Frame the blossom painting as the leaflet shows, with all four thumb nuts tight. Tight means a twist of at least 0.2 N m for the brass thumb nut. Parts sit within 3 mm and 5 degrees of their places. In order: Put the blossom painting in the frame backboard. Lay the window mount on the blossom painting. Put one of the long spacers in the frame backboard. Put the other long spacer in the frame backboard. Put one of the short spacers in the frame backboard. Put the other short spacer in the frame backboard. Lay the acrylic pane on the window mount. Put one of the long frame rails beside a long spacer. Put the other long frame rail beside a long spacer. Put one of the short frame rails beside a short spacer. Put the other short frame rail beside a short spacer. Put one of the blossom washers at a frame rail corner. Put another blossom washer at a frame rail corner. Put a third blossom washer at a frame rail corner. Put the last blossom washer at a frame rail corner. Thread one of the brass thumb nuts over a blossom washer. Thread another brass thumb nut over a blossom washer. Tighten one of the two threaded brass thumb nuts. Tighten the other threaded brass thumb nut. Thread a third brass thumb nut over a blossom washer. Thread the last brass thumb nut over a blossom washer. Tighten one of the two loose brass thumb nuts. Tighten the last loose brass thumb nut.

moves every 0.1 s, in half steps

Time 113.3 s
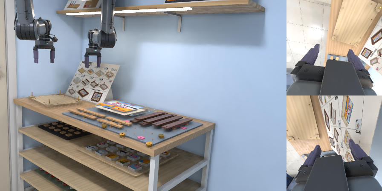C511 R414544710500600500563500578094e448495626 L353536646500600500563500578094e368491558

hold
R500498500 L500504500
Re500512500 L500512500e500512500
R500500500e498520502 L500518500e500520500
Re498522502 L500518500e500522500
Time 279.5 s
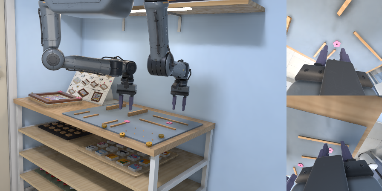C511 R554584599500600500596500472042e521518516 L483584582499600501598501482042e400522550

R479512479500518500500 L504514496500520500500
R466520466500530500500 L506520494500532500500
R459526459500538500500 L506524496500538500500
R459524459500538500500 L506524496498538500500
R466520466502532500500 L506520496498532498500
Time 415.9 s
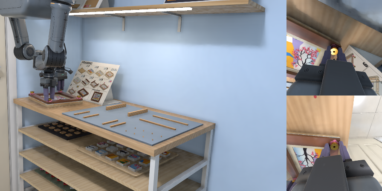C511 R362591641501600500457500410033e395520565 L352590724500600500552500585023e325520643

R500500500500408500500 L498500502500594500500
R500498502500398502500 L498498502500602500500
R500500500500396502500 L498498500500604500500
R500500500500398500500 L498498500500604500500
R500500500500400500500 L498500500502604500500
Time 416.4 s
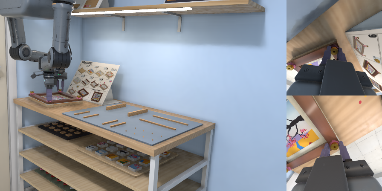C511 R362590641501600500550500414033e402521563 L352590724500600500600500506023e319521641

R500500500500398502500 L498500502502604500500
R500500500498398500500 L498500502500604500500
R500500500500398500500 L498498502500604500500
R500500502500398502500 L498498502500604500500
R500500500498400500500 L498500502500604500500
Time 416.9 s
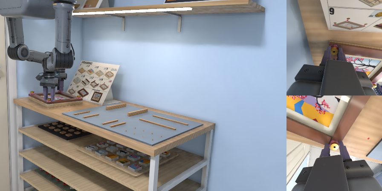C511 R362590641500600500600500494033e406521563 L352591724500600500561500420023e316521642

R500500502500400500500 L498500502500604500500
R500500502500398500500 L498498502500604500500
R500500500498398500500 L498498502500604500500
R498500500498398500500 L498498502500604500500
R500500500500398500500 L496498502500582500500
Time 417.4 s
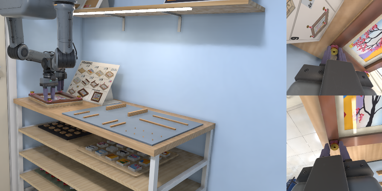C511 R362591641501600500560499580033e408521566 L352591724500600500470500405023e313521647

R500500502500398500500 L496498502500540500500
R498500502498400500500
R498500500498400500500
R500500500500422502500
R500500500498464502500
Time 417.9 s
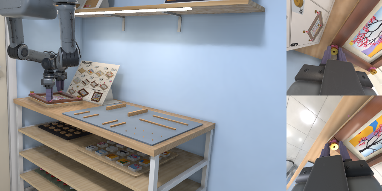C511 R362590641500600501484500599033e411520573 L352591724500600500460500408023e313521648

R498500500498492500500
R496500500500500500500
hold
hold
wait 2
R496500502
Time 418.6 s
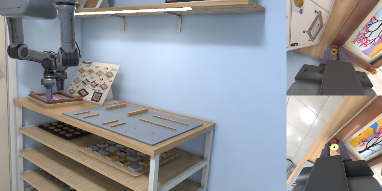C511 R362590641500600500480500598033e410520574 L352591724500600500460500408023e313521648

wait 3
R498500500500500500467 L498498502500500500510
hold
hold
R500500502
hold
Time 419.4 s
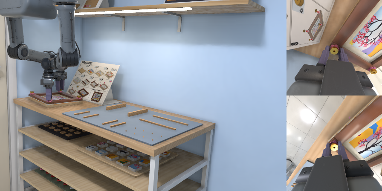C511 R362590641500600500480500598024e410520574 L352590724500600500460500408033e313520648

hold
R500500502500522500500 L500500500500476500500
R500500502500562500500 L500500502500434500500
R500500502500590500500 L500500500500408500500
R500500502500598500500 L500500500500400500500
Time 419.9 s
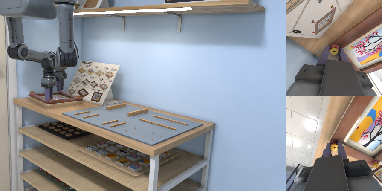C511 R362591641500600500520500598023e409521570 L352590724500600499501499400033e314521645

R500500502502600500500 L500500502500398500500
R500500500502600500500 L500500500500398502500
R500500500500600500500 L500500500500398502500
R500500500500598500500 L500500500502398502500
R498500498500598500500 L500500500500398500500
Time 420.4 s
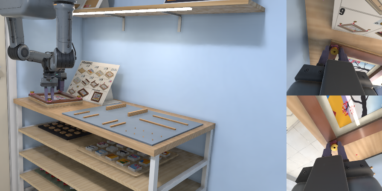C511 R362591641500600500591500541023e407521565 L352590724500600500584500446033e316521642

R498500498500600500500 L500500500500398500500
R498500498500600500500 L500500500500400500500
R496500498500600500500 L498500500500400502500
R496500498500576500500 L498500500500398502500
R494500498500536500500 L500498500500398500500
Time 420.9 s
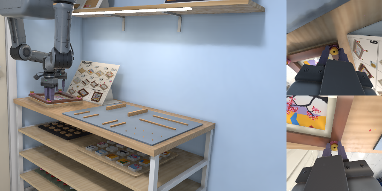C511 R362591641500600500590500455023e405521563 L352590724500600500592500540033e320521641

L500500500500398500500
L498500500500398502500
L496500500500422502500
L498500500500464500500
hold
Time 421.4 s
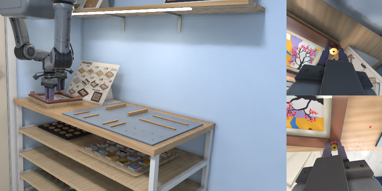C511 R362591641501600500587500451023e405521563 L352590724500600500540500592033e326520643

hold
hold
L498500498500502500467
hold
hold
hold
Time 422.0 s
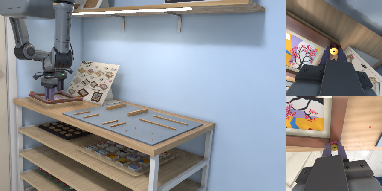C511 R362591641501600500587499451023e405521563 L352590724501600500540500592024e325520643

L498500502
hold
R496500498500522500500 L498500502500524502500
R496500498500564500500 L498500502500566502500
R494500498500594502500 L498500502500596500500
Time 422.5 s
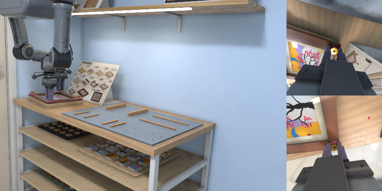C511 R362591641501600500567499426023e404521563 L352590724500600500567500574023e324521643

R494500500500604502500 L498500502500606500500
R494500500500604500500e484500503 L498500502502606500500
R494500500502606500500 L498500502502608500500
R494500502502606500500 L498500502502608500500
R494500502500606502500 L498500502502606500500
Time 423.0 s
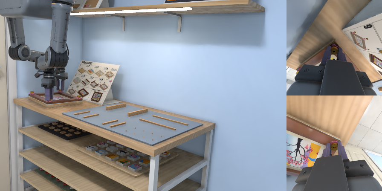C511 R362591641501600500475500403025e399521564 L352590724500600500598500482023e318521641

R496500502500584502500 L498500502500606500500
R500500502500542500500 L498500502500606500500
L498500502500606500500
L498500502500608500500
L498500502500608500500
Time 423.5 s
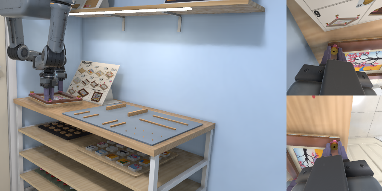C511 R362591641500600499449500414025e395520565 L352590724500600499538499408023e315521643

L498500502502608500500
L498500502502586500500
L498500502500542500500
hold
hold
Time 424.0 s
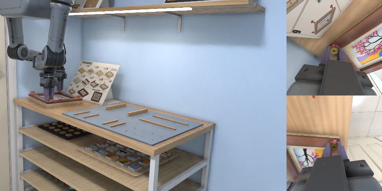C511 R362591641500600499449500414025e395520565 L352590724500600500491500400025e314521646

R500500502502500500519 L500502502500502500519
hold
hold
hold
L500500500
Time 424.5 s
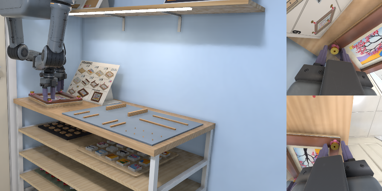C511 R362591641500600500449500414044e395520565 L352591724500600500490500400044e314521646

hold
R500496500 L502496500
R500480500 L500482500
R500464500500496500500 L500464500500496500500
R500462500500476500500 L500454500500480500500
R500464500498454500500 L502448500500460500500
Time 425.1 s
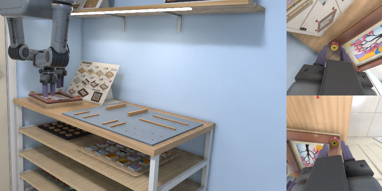C511 R361584641500600501456501410044e400521567 L352584724500600500497500400044e317521643

R502466500498434500500 L500446500500442500500
R500468500500422500500 L500448500500434500500
R500470498500420500500 L500456500500440500500
R500468500500420500500 L500464500500452502500
R500468502498420500500 L500474500500466500500
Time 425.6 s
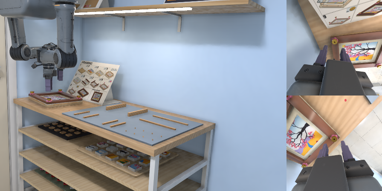C511 R362576641501600500518500402044e409521567 L352572724500600500545500411044e320521640

R500472502498426500500 L500484500500480500500
R500476500500436500500 L500494500498490500500
R500480498500448500500 L500498500
R500486500500464502500
R500492500500478502500
